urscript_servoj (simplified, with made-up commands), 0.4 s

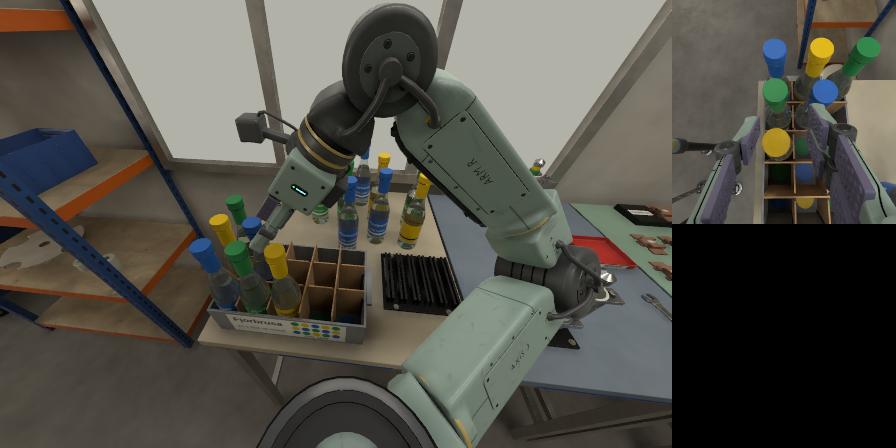R joints 52 93 -33 128 -48 94 4, 468 134 283, 1 58 -82, 100 -2 0, 46. Torso joints 611. Base. Head 6 42. Camera 239 9 508, 74 8 -67, 11 -99 0
servoj([0.9069, 1.6175, -0.5701, 2.2333, -0.8316, 1.6472, 0.0741])
rq_move(158)
set_torso([0.611])
set_base([0.000, 0.000, 0.0000])
set_head([0.1058, 0.7348])

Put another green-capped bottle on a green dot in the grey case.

servoj([0.8986, 1.6400, -0.6846, 2.0901, -0.9901, 1.6473, 0.0407])
set_base([0.000, 0.000, -0.0001])
set_head([0.1044, 0.7337])
